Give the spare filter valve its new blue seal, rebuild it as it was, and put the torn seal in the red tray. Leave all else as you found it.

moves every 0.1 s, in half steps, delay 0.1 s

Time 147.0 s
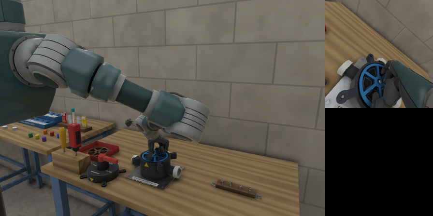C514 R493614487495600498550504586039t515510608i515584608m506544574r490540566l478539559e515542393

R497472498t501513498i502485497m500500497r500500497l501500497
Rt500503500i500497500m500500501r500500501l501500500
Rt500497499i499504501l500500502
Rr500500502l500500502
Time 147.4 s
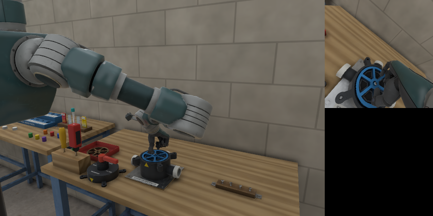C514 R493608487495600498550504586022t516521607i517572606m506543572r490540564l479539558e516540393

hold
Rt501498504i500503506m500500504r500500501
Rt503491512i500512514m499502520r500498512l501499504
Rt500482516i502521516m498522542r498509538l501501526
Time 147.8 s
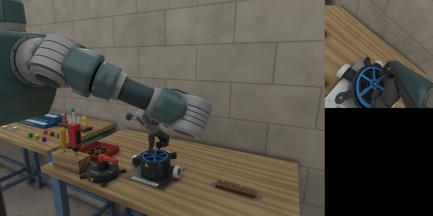C514 R493609487495600498550505586030t516516608i516579609m506543576r490540566l479539560e516540393

Rt497476511i504522509m498555543r497539552l497524546
Rt499482504i505513502m499552526r496564539l491558538
Rt499490500m500531507r499548516l493557515
Ri502501500m500517500r501524500l496538495
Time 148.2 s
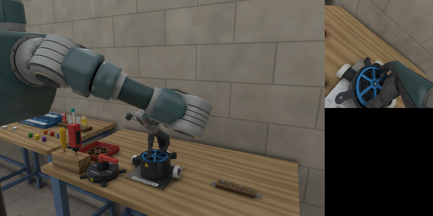C514 R493609487495600498550505586091t516491624i519605624m504590625r487577622l475565608e516540393

Rm500514500r501512498l500515494
Rm500515499
Rm500516498l501503498
R496498502t499509501i500497501m500502499r500497499l500499501
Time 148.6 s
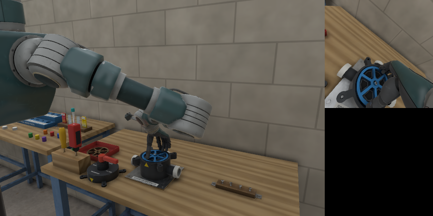C514 R492608487495600498550504586096t516488623i521605624m504597626r487606622l472603603e516540393

R483488502t499510501i500491501m500498499r500491500l500495503
R462478501501500498500t500509501i500489501m500497499r500489500l500492504
R428478497t500506501i500495500m500495500r500495500l500492504e493510524
R399486494i500496499m500496500r500496500l500498501
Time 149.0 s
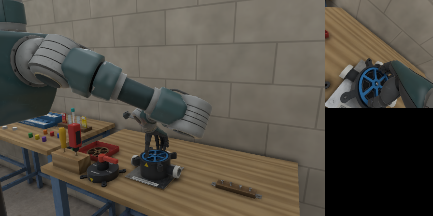C514 R489606488496600498550504586084t515498624i521596626m504597625r487598622l472599605e516541394

R387490494499500497500t500506500i500499500m500498500r500497500l500498501
R387492494500500496500t500515500i500494501m500497500
R388492497t500503500i500497500e462540557
R387492494501500498500t500494500i500500499m500499500e455538561
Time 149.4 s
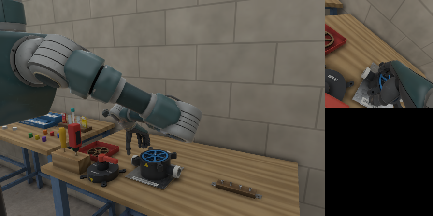C514 R467603487498600499551502586071t515507625i521592626m504593625r488594622l472595607e510548404

R389490495501500498500e449540563
R392492494i500502500e443540562
R404494497499500497500e442534556
R420498497e449528544
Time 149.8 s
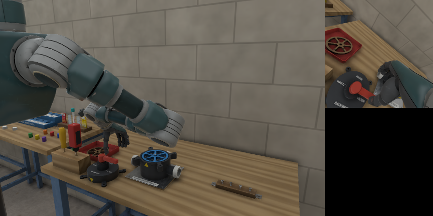C514 R444602486499600499551501586076t515502625i521592625m504592625r488593622l472594607e500557417

R450514498501500498500e467520520
R478526498e485514503
R495520497
hold
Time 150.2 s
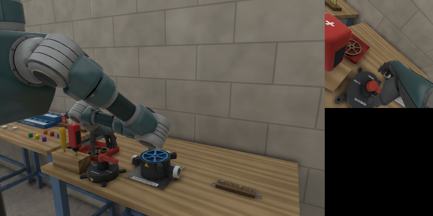C514 R432604486500600500551500586076t515501625i521592625m504592625r488593622l472594607e491562423

hold
hold
R498520499500498500500
R498542499
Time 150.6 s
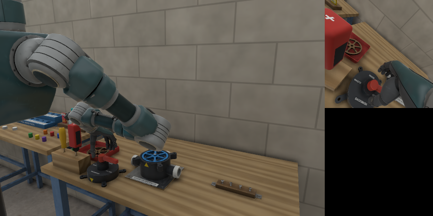C514 R432605486500600500551500586076t515501625i521592625m504592625r488593622l472594607e491562423

R499556497
R498556499
R498550499e496508491
R497538498
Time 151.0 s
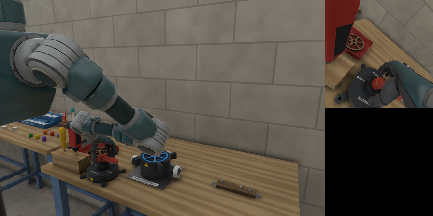C514 R433616486500600499550500586076t515501625i521592625m504592625r488593622l472594607e490565419

R497520501
hold
hold
Rt500501500i500497500m500497500r500498500l501497501
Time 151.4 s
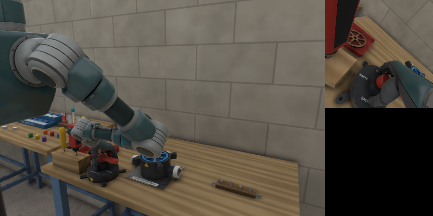C514 R433621486500600500550500587076t515501625i521592625m504592625r488593622l472594607e490566419

Rt500503500i500495500m500495500r500495500l501496502
Ri500495500m500495500
Rt500503500i500495500m500495500r500495500l500495501
Rt500503500i500495500m499495500r500495500l499496500
Rt500503500i500495500m499495500r500495500l499499499
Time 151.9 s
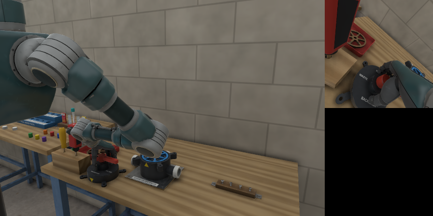C514 R433621486500600500550500587068t515504625i521586625m505586625r488588622l473587610e490566419

Rt500503500i500495500m500495500r500495500l499502499
Rt500503500i500495500m500495500r500495500l499503498
Rt500503500i500495500m500495500r500495500l499503498
Rt500504500i500495500m500495500r500495500l499504498
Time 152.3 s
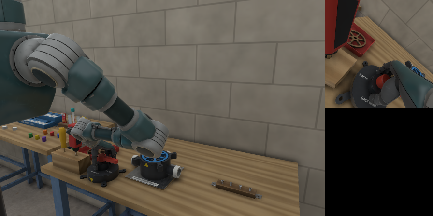C514 R433621486500600500550500587057t515508625i521580625m504580625r488581622l473583611e490566419

Rt500504500i500495500m500495500r500495500l499508498
Rt500504500i500495500m500495500r500495500
R497500498t500502500i500499500m500499500r500494500
Rt500508499i500497499m500499499
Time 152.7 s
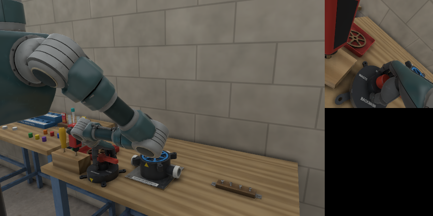C514 R433621486500600500550500587050t515510625i521575626m504575626r488575622l472588609e490566419

Rt500514499i500495499m500498499
Rt500515498i500493499m500496499
R498496499t500515498i499491499m500494499r500499500
R497476501i499490499r500498500
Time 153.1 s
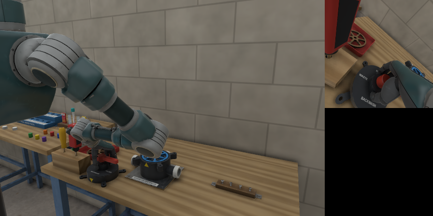C514 R433621486500600500550500587048t515513624i521576625m504576625r488571622l472590609e490566419

R497452501m501493499
R500424500e515478518
R506402501e520470521
R528404503e534462509
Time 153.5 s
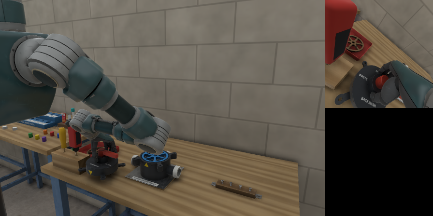C514 R433609486500600500550500586048t515513624i521575626m504575626r488569622l472590609e491564420

R555420502e548456489
R582448502e561454466
R597468504e565452448
R602480504e560452440
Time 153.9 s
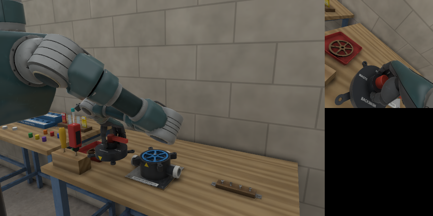C514 R447595486500600500550500586048t515513624i521575626m504575626r488569622l472590609e501555418

R601480506e553450438
R601482506e548450438
R602482504e541450438
R602482504e534454441
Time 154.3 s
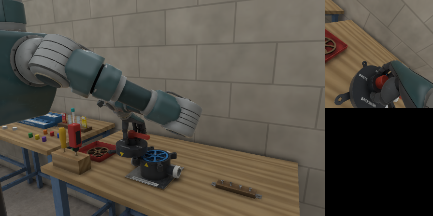C514 R469592487500600499550501587048t515513624i521575626m504575626r488569622l472590609e512545405

R597482504e526458448
R581494504e517470459
R559510502t502515498m500494498e510484471
R530524501e502500485
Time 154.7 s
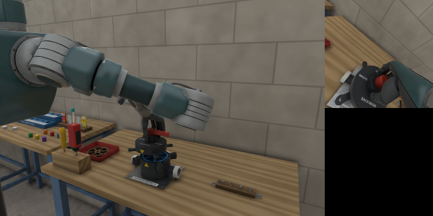C514 R489590488500600499550501587048t515513624i521575626m504575626r488569622l472590609e518536395

R509530501e497508494
R496520500e497506498
hold
hold
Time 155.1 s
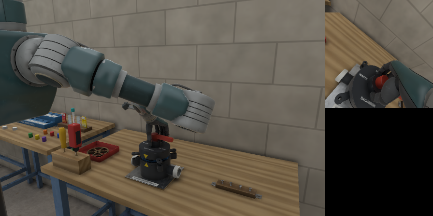C514 R492595488500600500550500587047t516513624i521575626m504575626r488569622l472590609e517537393

hold
hold
hold
Rt500515498
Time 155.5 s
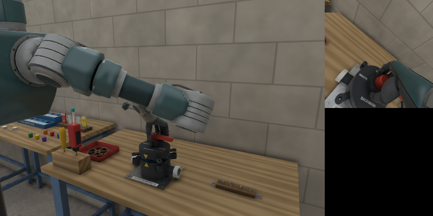C514 R492595488500600500550500587047t516513624i521575626m504575626r488569622l472590609e517537393

hold
hold
R498502499
R501506498501498498500
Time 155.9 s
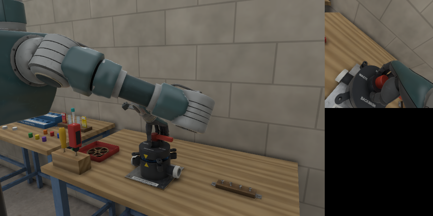C514 R492595488500600500550500587047t516513624i521575626m504575626r488569622l472590609e517537393

R499510497
R498508499
R497508501
R497508501
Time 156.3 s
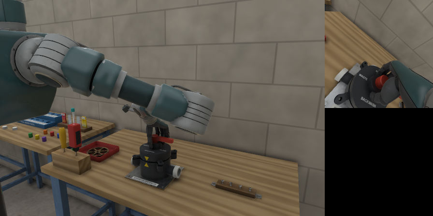C514 R492598488501600500549500587047t516513624i521575626m504575626r488569622l472590609e517538392

R497506498
hold
hold
R498496499t499515498i500491498
R498494499
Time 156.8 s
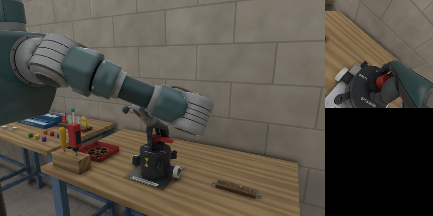C514 R492599488501600500549499587047t516513624i521575626m504575625r488569622l472590609e517538392

R498494499500502500500
hold
R498500499
R498502499
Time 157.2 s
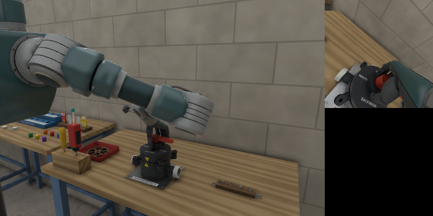C514 R492598488501600500550500587047t515512624i521575625m504575625r488569622l472590609e517538392

hold
hold
hold
R498496499
R498494499t501515499
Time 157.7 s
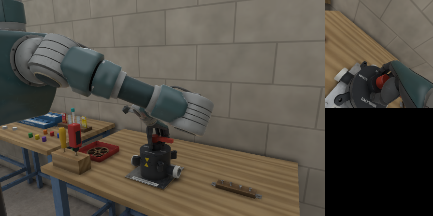C514 R492599488500600500550500587047t515512624i521575625m504575625r488569622l472590609e517538392

R498494499498504499500
R496496500498506499500
R496500500500504500500
R496502500
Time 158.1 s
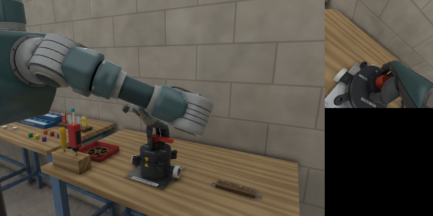C514 R493598488501600499553500585048t515512625i521574625m504575625r488569622l472590609e517539393

hold
R496500500
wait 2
R498500499t501512499i500494499m500496499
Rt500504500i500498500m500498500
Rt500499500i500501500m500501500r500501500
